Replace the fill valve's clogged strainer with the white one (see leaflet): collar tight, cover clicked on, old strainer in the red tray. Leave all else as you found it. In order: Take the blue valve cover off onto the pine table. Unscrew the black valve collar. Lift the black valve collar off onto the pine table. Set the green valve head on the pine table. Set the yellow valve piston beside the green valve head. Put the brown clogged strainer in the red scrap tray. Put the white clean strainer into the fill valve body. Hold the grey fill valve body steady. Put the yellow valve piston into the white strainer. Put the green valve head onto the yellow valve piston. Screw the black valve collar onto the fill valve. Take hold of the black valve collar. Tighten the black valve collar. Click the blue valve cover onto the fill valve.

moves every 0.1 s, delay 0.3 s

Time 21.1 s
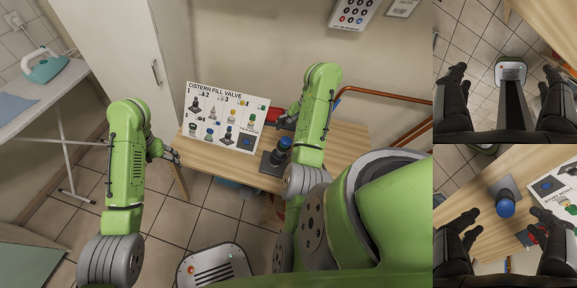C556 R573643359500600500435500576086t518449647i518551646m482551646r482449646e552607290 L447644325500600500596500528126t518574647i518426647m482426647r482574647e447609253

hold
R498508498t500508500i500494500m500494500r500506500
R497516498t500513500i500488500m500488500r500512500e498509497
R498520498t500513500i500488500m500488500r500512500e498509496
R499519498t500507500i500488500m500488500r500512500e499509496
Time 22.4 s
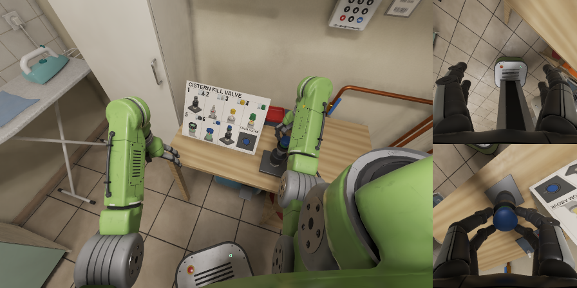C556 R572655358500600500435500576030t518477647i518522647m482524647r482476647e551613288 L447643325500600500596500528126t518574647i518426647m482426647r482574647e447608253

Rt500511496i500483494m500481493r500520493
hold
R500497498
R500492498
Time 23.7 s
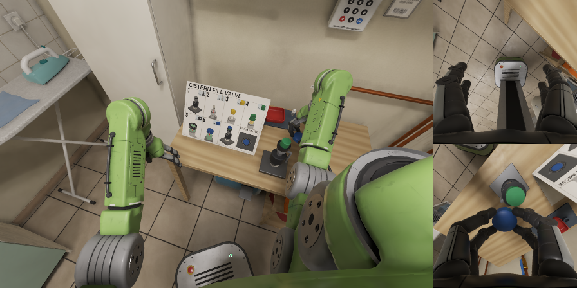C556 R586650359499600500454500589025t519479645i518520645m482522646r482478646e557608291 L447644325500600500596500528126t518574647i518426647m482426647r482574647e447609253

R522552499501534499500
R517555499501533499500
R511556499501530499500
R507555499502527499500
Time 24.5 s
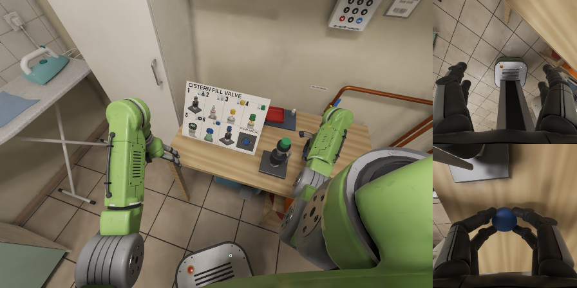C556 R609694359499600499547501588024t519479645i518519645m482521645r482478646e567628295 L447644325500600500596500528126t518574647i518426647m482426647r482574647e446609252

R498514499
R499508499
R499504499t499512495i501480492m501479491r501524490
Rt499508497i501485495m501483494r501519493
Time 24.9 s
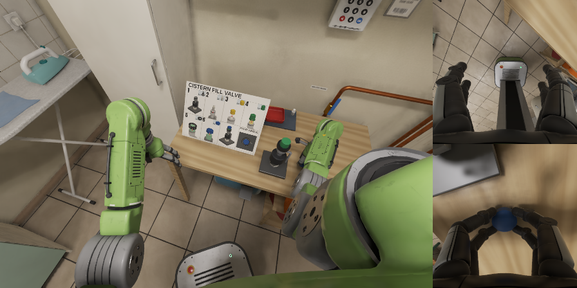C556 R609704359500600499556501583024t519479645i518519645m482521645r482478646e567629296 L447644325500600500596500528126t518574647i518426647m482426647r482574647e446609252

Rt499509497i501484494m501482493r501521492
Rt499509497i501485495m501483494r501519493
Rt499507498i501489496m501487496r501515495
R499499498t500502499i500496499m500496499r500505499
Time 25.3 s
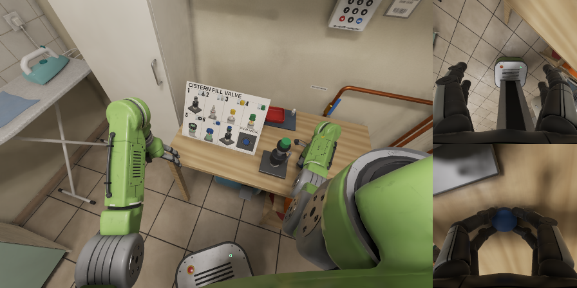C556 R609707359500600500556500583025t519479645i518520645m482521645r482478646e568630296 L447644325500600500596500528126t518574647i518426647m482426647r482574647e447609253

Rt500499500i500501500m500501500r500499500
R499499499t500499500i500501500m500501500r500499500
Rt500498500i500501500m500501500r500499500
Rt500498500i500502500m500502500r500498500
R500497499t500494500i500507500m500506500r500495500
R500490499t500487500i500516500m500514500r500487500
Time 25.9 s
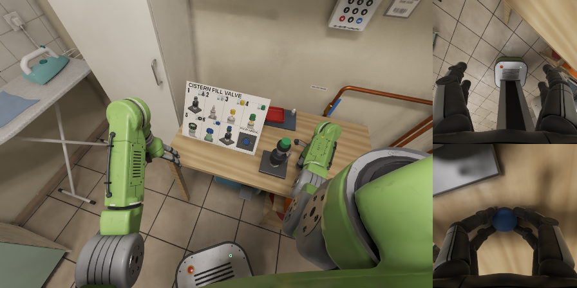C556 R609707359500600500556500583029t519477645i518522646m482523646r482476646e567630296 L447644325500600500596500528126t518574647i518426647m482426647r482574647e447609253

R500482499t500483501i500519501m500517501r500483500
R499471499t500481501i500520501m500519501r500481501
R498462499t500482500i500518500m500518500r500482500
R495452499t499489500
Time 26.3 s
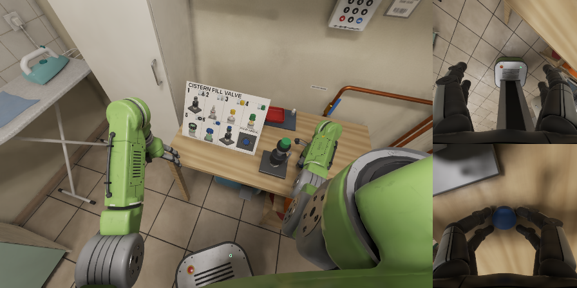C556 R609703359500600500556500583054t519465646i518534646m482535646r482465646e567630295 L447644325500600500596500528126t518574647i518426647m482426647r482574647e446609252

R493445499i500507500
R489441499t500498500
R485442499
R479444499499499501500m500501500
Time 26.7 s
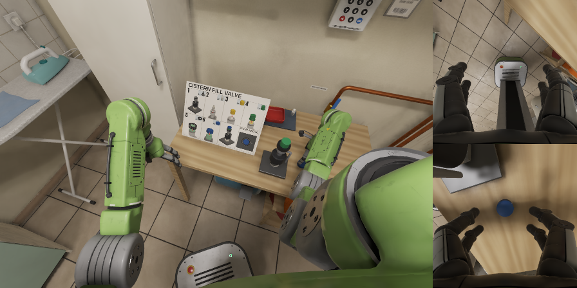C556 R608684359501600501556499583088t518448646i518551646m482551646r482448646e566627294 L447644325500600500596500528126t518574647i518426647m482426647r482574647e446609253

R473446498
R465451498
R459458498
R453470498
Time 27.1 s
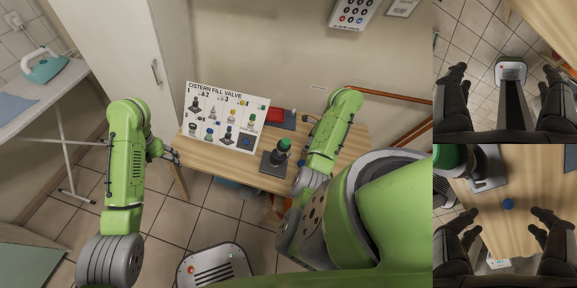C556 R599660359500600501555499583090t519447646i518553647m482553646r482447646e563620294 L447644325500600500596500528126t518574647i518426647m482426647r482574647e446609253

R452482498
R461495498
R473504498
R485508498
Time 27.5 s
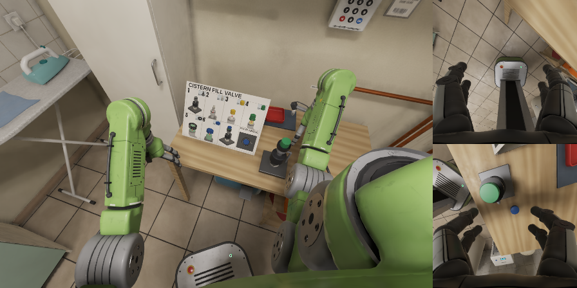C556 R581647359500600501555499583090t519447646i518553647m482553646r482447646e555612291 L447644325500600500596500528126t518574647i518426647m482426647r482574647e447609253

R493507499
R497505499
R498502499
R499501498
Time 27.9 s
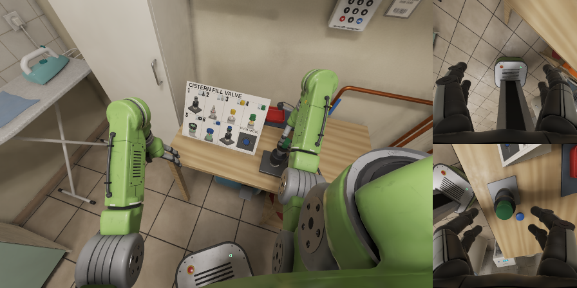C556 R573649358500600500555500583090t519447646i518553647m482553646r482447646e552614290 L447644325500600500596500528126t518574647i518426647m482426647r482574647e447609253

hold
hold
R499500499
hold
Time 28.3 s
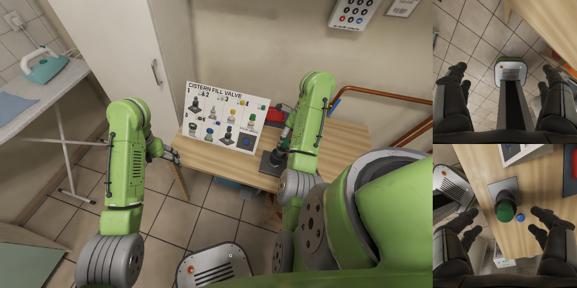C556 R573650358500600500555500583090t519447646i518553647m482553646r482447646e552615290 L447644325500600500596500528126t518574647i518426647m482426647r482574647e447609253

hold
R500508499501508500500t500504500i500498500m500497500r500503500
R500518499501517500500t500509500i500492500m500491500r500509500e499513498
R499522499500521500500t500512500i500488500m500487500r500513500e499512496
R499521499500520500500i500488500m500487500r500513500
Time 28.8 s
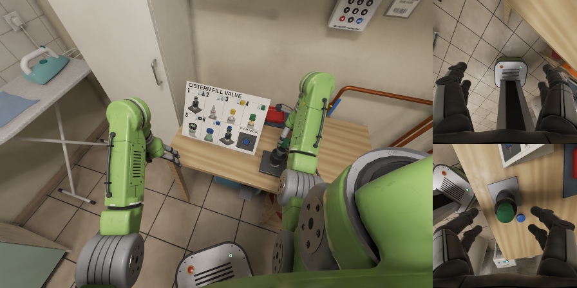C556 R572650358500600500555500583090t519447646i518553647m482553646r482447646e552615290 L447644325500600500596500528126t518574647i518426647m482426647r482574647e447609253

R499518499500517499500t500506500i500488500m500488500r500512500
R500513499501513500500t500504500i500488500m500488500r500512500
R500509499501509500500t500505500i500488500m500488500r500512500
R500505499500506500500t500510500i500490500m500495500r500505500
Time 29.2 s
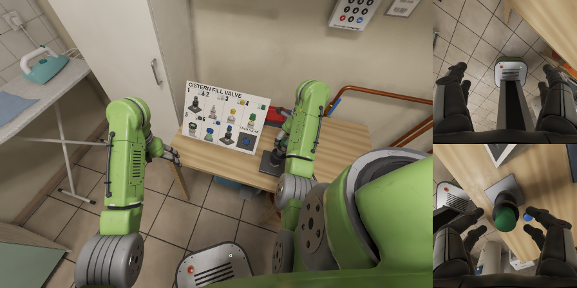C556 R572660358500600500578500563067t519459646i518541647m482540646r482460646e551622289 L447643325500600500596500528126t518574647i518426647m482426647r482574647e447608253

R499502499t500512500i500495500m500495500r500505500
Rt500502500i500495499m500495499r500505499
Rt500510497i500479493m500478493r500522493
Rt500520492i500463483m500463484r500537484
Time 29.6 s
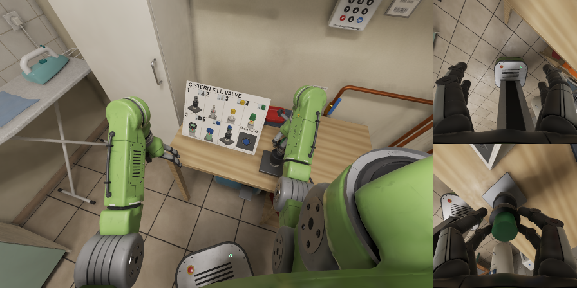C556 R573663359500600500585500553050t519464646i518530647m482530646r482471646e551625288 L447643325500600500596500528126t518574647i518426647m482426647r482574647e447608253

R499499498500496500500t500527489i500456478m500457478r500543478
R498498498500475500500t499524491i500459480m500459480r500542479
R498498498501452500500t499522492i500460481m500462482r500541480
R498498498501442500500t499521493i500462483m500463483r500539482
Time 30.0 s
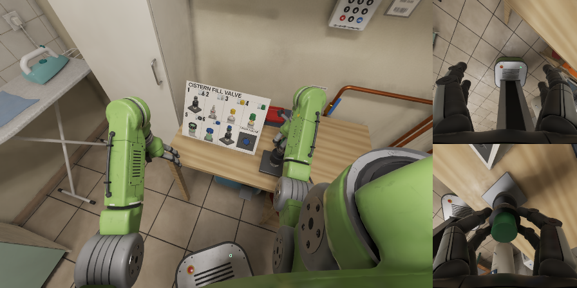C556 R573664359500600500585500553039t519472645i518527646m482526645r482473646e551625288 L447643325500600500596500528126t518574647i518426647m482426647r482574647e446608252

R498498498500439500500t499520493i500463484m500464484r500538483
R498498498500439500500t499519493i500464484m500465484r500537484
R498498498500439500500t499518494i500465485m500466485r500536485
R498498498500439500500e499486498 Le500501501
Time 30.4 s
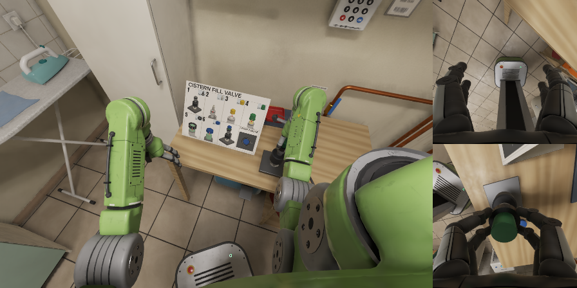C556 R573664358500600500543500590038t519473645i518526646m482525645r482473645e551623287 L447643325500600500596500528126t518574647i518426647m482426647r482574647e446608252

R499498497500440500500
R499498497500440500500
R499498497500439500500
R499498497500439500500
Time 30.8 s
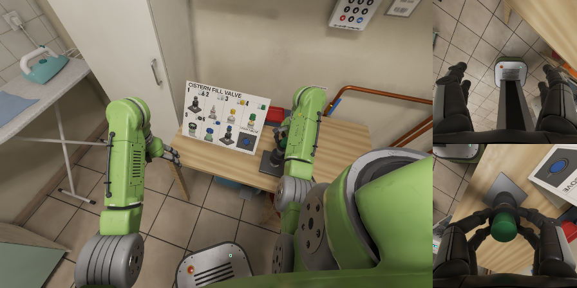C556 R572665359500600500447500585038t519472645i518526646m482525645r482473646e551618286 L447645325500600500596500528126t518574647i518426647m482426647r482574647e447609252

R499498498500439500500
R499498498500439500500
R500498498500440500500
R500498498500440500500
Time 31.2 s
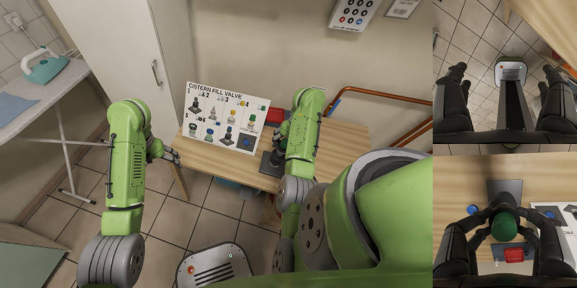C556 R572665358500600500401500511038t519472645i518526646m482525645r482473646e551614285 L447645325500600500596500528126t518574647i518426647m482426647r482574647e447610252

R500497498500440500500e500498501
R500497498500440500500
R500496499500440500500i500467486m500467486r500536485e500498501
R500496499500440499500e500499501
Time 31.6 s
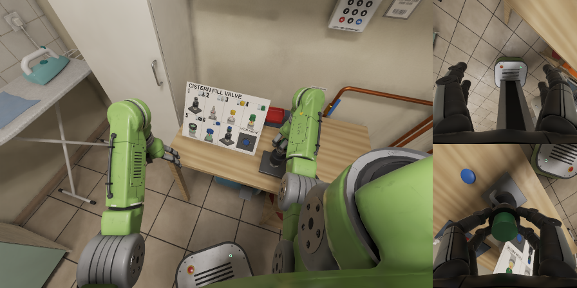C556 R572665359500600500422500438038t519472645i518526646m482525645r482473646e551612285 L447645325500600500596500528126t518574647i518426647m482426647r482574647e447610252

R499495499500440499500e500499501
R499495499500440500500e500499501
R499495499500445500500e500499501
R499495499501465500500e500499501
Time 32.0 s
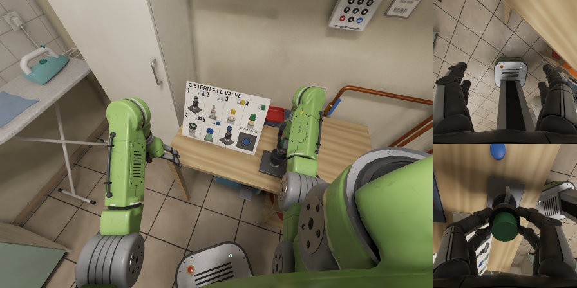C556 R572664358500600500500500400038t519472645i518526646m482525645r482473646e550611285 L447644325500600500596500528126t518574647i518426647m482426647r482574647e447609252

R499495499501487500500
Rt500517495m500468486r500535485
hold
R499496499t500513496i500474491m500475491r500527490
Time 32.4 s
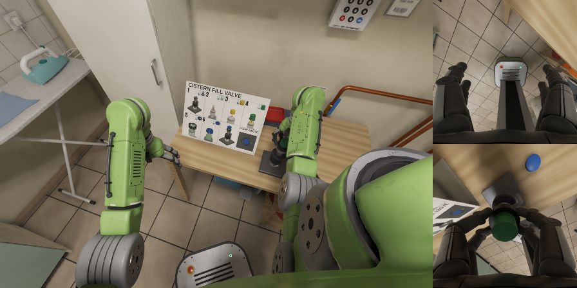C556 R572664358500600500568500426038t519472645i518526646m482525646r482473646e550611285 L447644325500600500596500528126t518574647i518426647m482426647r482574647e446609252

R499497499500502500500t499504499i500491498m500491498r500510498
R498499499t500499500i500501500m500501500r500499500
R498499499500502500500t500499500i500501500m500501500r500499500
Rt500498500i500501500m500501500r500498500
Rt500498500i500501500m500501500r500498500
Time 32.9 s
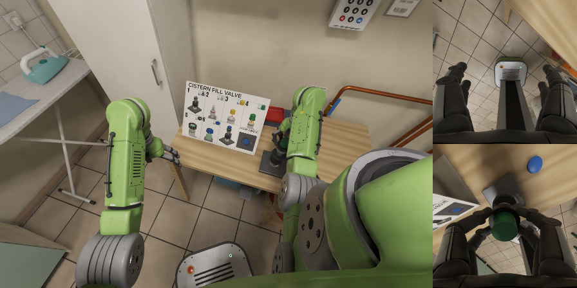C556 R572664358500600500569500427039t519472645i518527646m482526646r482473646e550611285 L447644325500600500596500528126t518574647i518426647m482426647r482574647e446609253

R499500498500504500500t500495500i500505500m500505500r500494500
R499500498500525500500t499495501i500506500m500507500
R500500498500547500500t499497501i500506500
R500499499500557500500i500503500
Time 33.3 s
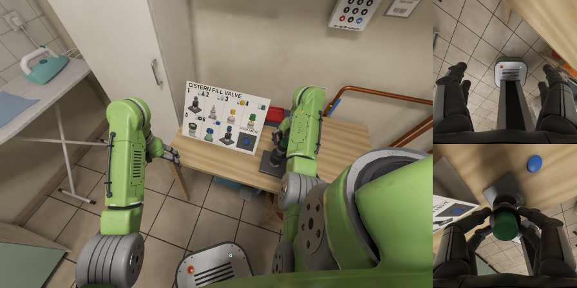C556 R572663359500600500567500426045t519469645i518530646m482529646r482470646e550611285 L447644325500600500596500528126t518574647i518426647m482426647r482574647e447609253

R500499499500559500500t500499500i500501500m500501500
R499499499500560500500
R499500499500560500500
R500499499500560500500
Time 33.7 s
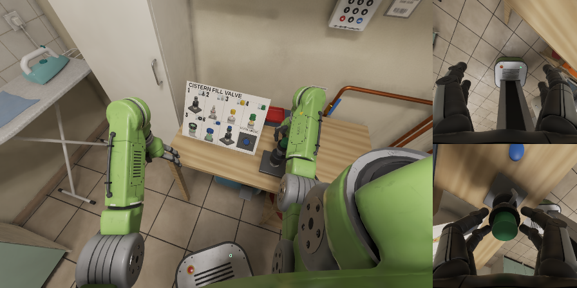C556 R572663359500600500505500400055t518465646i518536646m482536646r482465646e551615286 L447644325500600500596500528126t518574647i518426647m482426647r482574647e447609253

R500499499499559500500
R500499499500559500500
R499500499500559500500
R499499499500560500500
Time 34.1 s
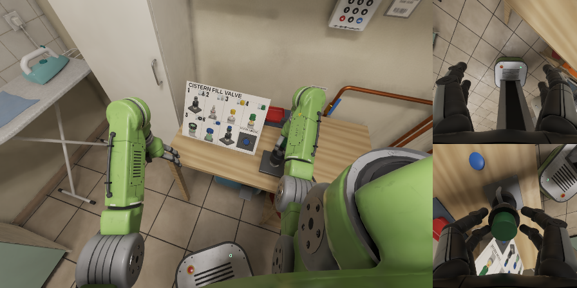C556 R572664359500600500433500426056t518464646i518536646m482536646r482465646e551619287 L447644325500600500596500528126t518574647i518426647m482426647r482574647e447609253

R499499499500559500500e501505502
R500499498500559500500
R500499498500560500500e500502502
R500499499500560500500e500499501
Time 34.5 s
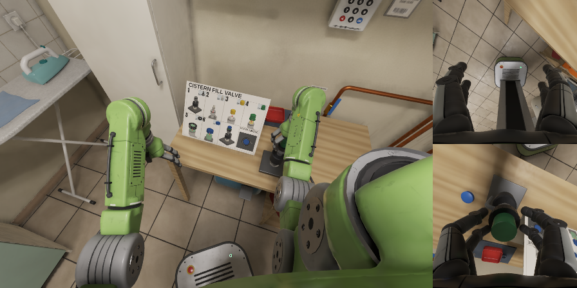C556 R572664359500600500401500517056t518464646i518536646m482536646r482465646e551623288 L447644325500600500596500528126t518574647i518426647m482426647r482574647e447609253

R499499499500559500500e500499501
R499499499501560500500e500500500
R500499499501560500500e500501501
R500499499500559500500e500501500
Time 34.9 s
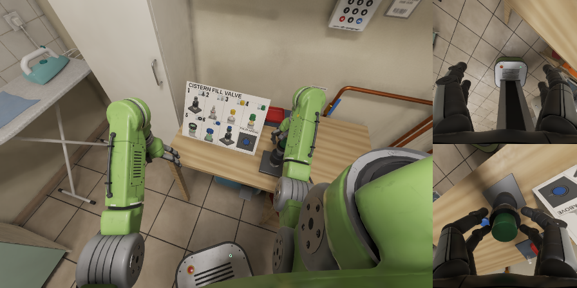C556 R572664359500600500451500587056t518464646i518536646m482536646r482465646e551624288 L447644325500600500596500528126t518574647i518426647m482426647r482574647e447609253

R500499499500556500500e500499501
R499498499501535500500
R499499498501513500500
R500499498500502500500
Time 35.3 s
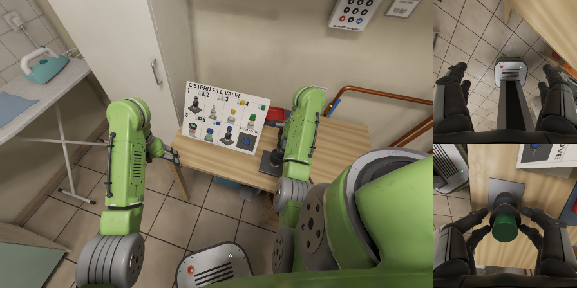C556 R572664359500600500527500596056t518464646i518536646m482536646r482465646e551624288 L447644325500600500596500528126t518574647i518426647m482426647r482574647e447609253

hold
hold
R499499499500501500500t500502500i500497500m500498500r500502500
Rt500508500i500495500m500495500r500504500
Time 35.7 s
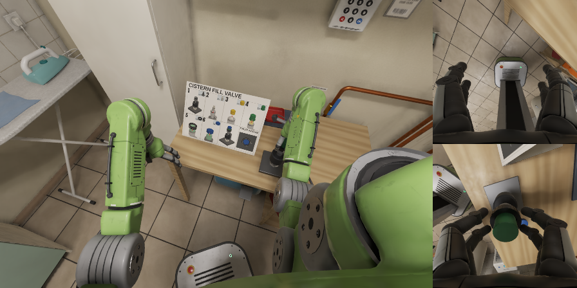C556 R572664359500600500556500583056t518464646i518536646m482536646r482465646e551625288 L447644325500600500596500528126t518574647i518426647m482426647r482574647e447609253

R499499499500501500500t500506500
Ri500495500m500495500r500504500
Rt500504500i500495500m500495500r500504500
R500499499500496500500i500495500r500504500
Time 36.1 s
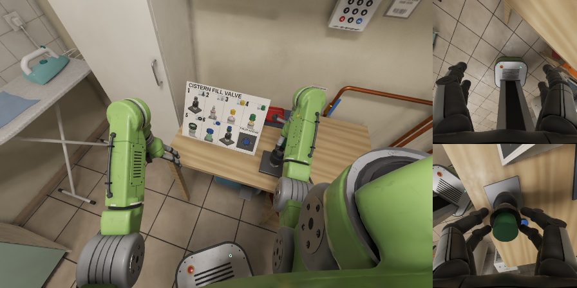C556 R572664359500600500557500582052t518466646i518534646m482534646r482467646e551625288 L447644325500600500596500528126t518574647i518426647m482426647r482574647e447609253

R500499499500475500500t500500501i500499500m500499500r500501500
R499499498501453500500t500511497i500483495m500483495r500517496
R499499498501442500500t500522492i500468487m500468488r500532488
R499499498500440500500t500526489i500462483m500462483r500537483
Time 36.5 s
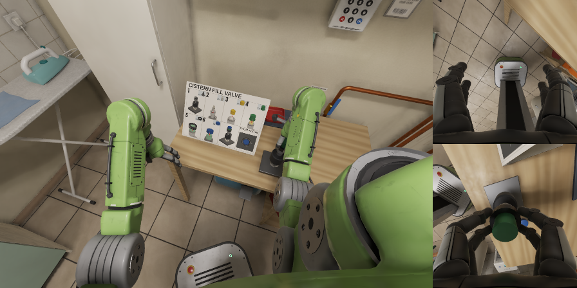C556 R572664359500600500551500586041t519472646i518529647m482530647r482471646e551624288 L447644325500600500596500528126t518574647i518426647m482426647r482574647e447609253

R499499499500440500500t500521492i500467487m500467487r500531487
R499498499500440500500t499518494i500471490m500471490r500527490
R499498499500440500500t499516494i500474491m500474491r500525491
R499498499500440500500t499515495i500476492m500476492r500523492
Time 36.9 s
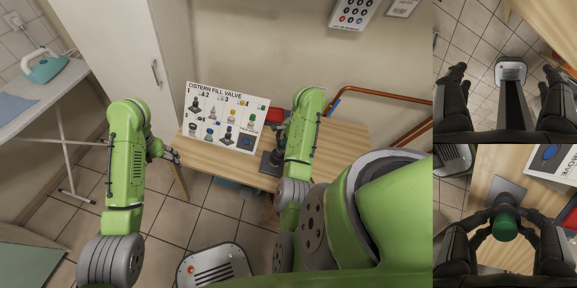C556 R572664358500600500469500595036t519475646i518527646m482527646r482474646e551620287 L447644325500600500596500528126t518574647i518426647m482426647r482574647e447609253

R498498499500440500500t499514496i500478493m500477493r500522493
R498498499500440500500m500478493
R498498498500440500500i500479493r500522493
R498499498501440500500t499514495m500479493r500521493
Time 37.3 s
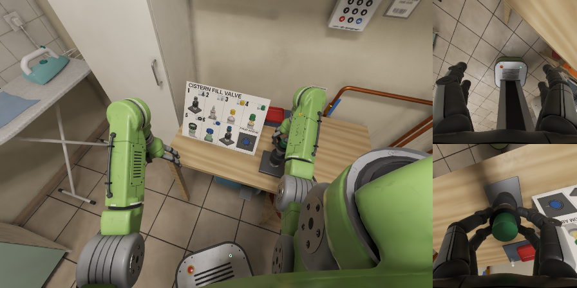C556 R572664359499600500406500535037t519474646i518527646m482527646r482473646e551616286 L447644325500600500596500528126t518574647i518426647m482426647r482574647e447609253

R498499498501440500500i500480494m500480494
R498498498500440500500
R498498499500440500500
R498498499500440500500t500515495i500479493m500479493r500523492e500497501
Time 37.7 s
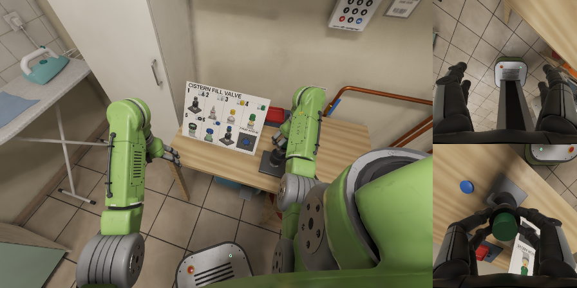C556 R572664358500600500414500449037t519474646i518526646m482527646r482473646e550613285 L447644325500600500596500528126t518574647i518426647m482426647r482574647e446609253

R498497498500440500500e500501501
R498496498500440500500
R498496498500440500500e500499500
R498495498500440500500e500501501
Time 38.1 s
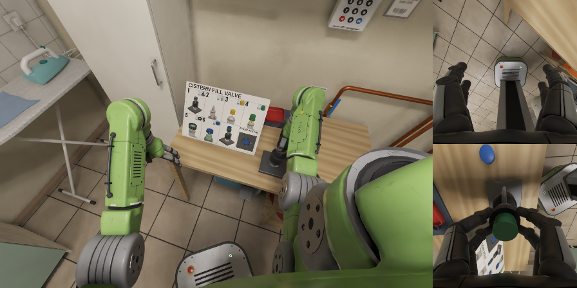C556 R572664359500600500487500401037t519474646i518526646m482527646r482473646e550610285 L447644325500600500596500528126t518574647i518426647m482426647r482574647e446609253

R498495498500440500500e500501501
R498496498501445500500
R498495498501465500500
R498495498500487500500
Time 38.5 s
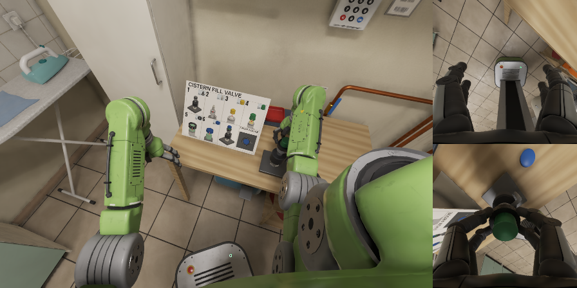C556 R572663358500600499561499421037t519474646i518526646m482527646r482473646e550609285 L447643325500600500596500528126t518574647i518426647m482426647r482574647e446608252

hold
hold
R498497498501502500500t499511496i501484495m501484495r501517495
R499499498501503500500t500504499i500494499m500494499r500506499
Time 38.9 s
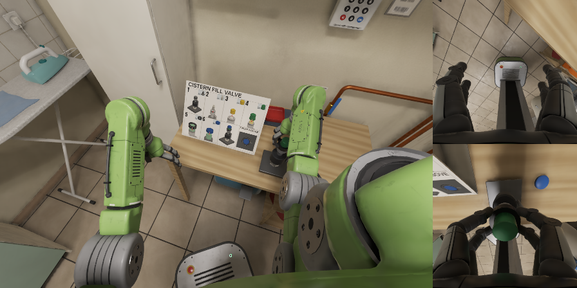C556 R572663358500600500593500464037t519474646i518527646m482527646r482473646e550609285 L447643324500600500596500528126t518574647i518426647m482426647r482574647e446608252

Rt500499500i500501500m500501500r500499500
Rt500499500i500501500m500501500r500499500
Rt500498500i500501500m500501500r500498500
R499499498500505500500t500498500i500502500m500502500r500498500
